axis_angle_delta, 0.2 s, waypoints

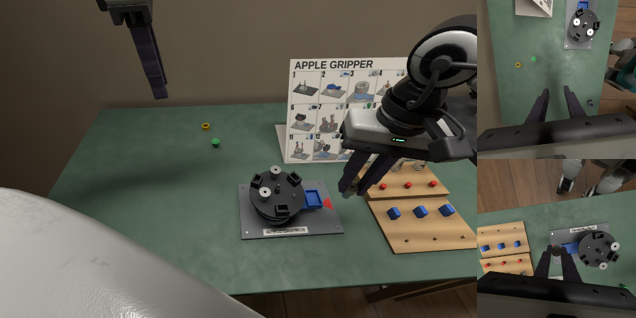R 450 -67 159, 0 -1 -100, -23 97 0, 23. L 399 329 308, 0 0 -100, -75 -66 0, 39. Base. Camera 140 34 512, 59 29 -76, 44 -90 0

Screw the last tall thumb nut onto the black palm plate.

right position: -1.3 3.9 0.7; rotation: 0.02 0.01 1.00 19.0; gripper: 0.0
left position: 0.0 0.0 0.0; rotation: -0.99 -0.14 -0.01 0.1
base: 0.0 0.0 0.0
